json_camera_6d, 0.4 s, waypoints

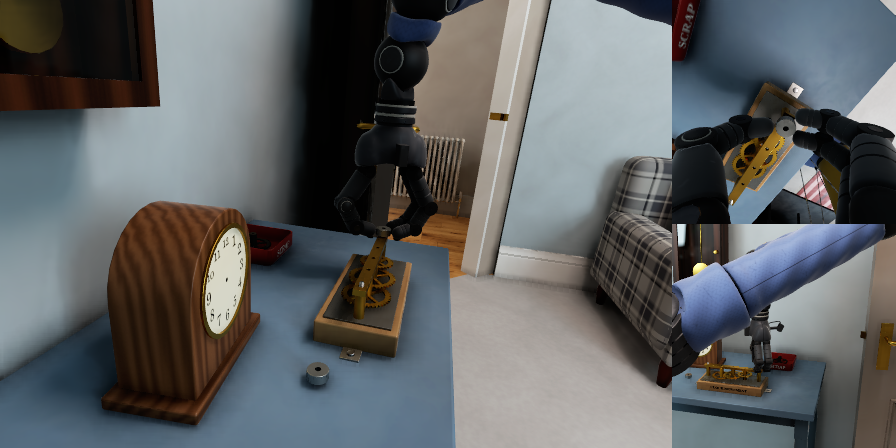R 75 18 652, -7 95 32, 97 -1 25, 24, tips 0 -24 159, 15 22 160, -15 22 160. Base. Camera 299, 7 -95 -32
{"arm": {"position": [0.075, 0.018, 0.652], "rotation": [-0.236, -0.326, 0.915, 0.969, -0.012, 0.246], "gripper": 0.024, "thumb": [0.000, -0.024, 0.159], "index": [0.015, 0.022, 0.160], "middle": [-0.015, 0.022, 0.160]}, "base": [0.000, 0.000, 0.000]}

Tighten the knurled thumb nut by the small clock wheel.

{"arm": {"position": [0.076, 0.018, 0.650], "rotation": [-0.854, -0.221, 0.471, 0.516, -0.240, 0.822], "gripper": 0.023, "thumb": [0.000, -0.024, 0.159], "index": [0.015, 0.022, 0.161], "middle": [-0.015, 0.023, 0.160]}, "base": [0.000, 0.000, 0.000]}
